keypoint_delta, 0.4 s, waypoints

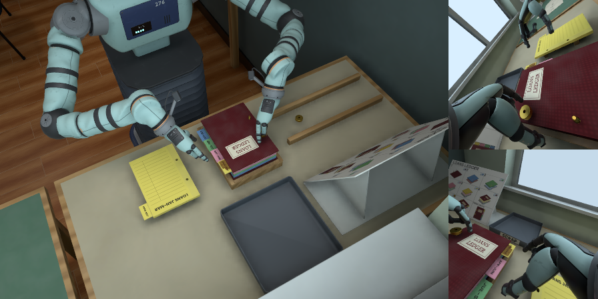R -115 904 618, 44 87 23, 46 0 -89, 45, tips 13 0 105, 13 79 105, 5 36 62. L 72 933 701, 0 100 0, 30 0 96, 46, tips 13 1 105, 12 -80 105, 5 -36 62. Base. Camera 1809, -4 83 56, 100 5 0

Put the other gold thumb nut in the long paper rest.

R500500500498500505502500497t500500500i500500500m499500500 L500501493508500491493499510t499496500i500506500m500500500 B500500500
